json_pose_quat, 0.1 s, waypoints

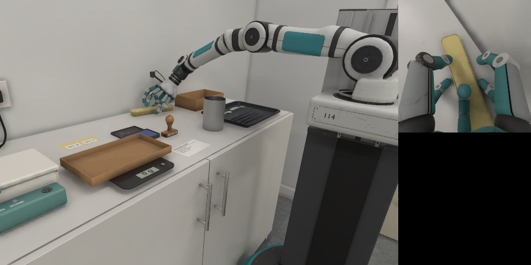R 86 -812 27, 54 -32 -78, -84 -18 -51, 58, tips 0 -51 147, 48 -15 146, 23 31 149, 12 -17 93, -37 -12 149. Camera 887 68 354, -75 -56 -35, -62 79 5
{"arm": {"position": [0.086, -0.812, 0.027], "rotation": [0.066, -0.695, 0.638, -0.326], "gripper": 0.058, "thumb": [0.000, -0.051, 0.147], "index": [0.048, -0.015, 0.146], "middle": [0.023, 0.031, 0.149], "ring": [0.012, -0.017, 0.093], "little": [-0.037, -0.012, 0.149]}}

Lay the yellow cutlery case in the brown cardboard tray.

{"arm": {"position": [0.086, -0.811, 0.027], "rotation": [0.073, -0.694, 0.639, -0.324], "gripper": 0.054, "index": [0.048, -0.016, 0.147], "middle": [0.019, 0.026, 0.150], "little": [-0.030, -0.010, 0.150]}}
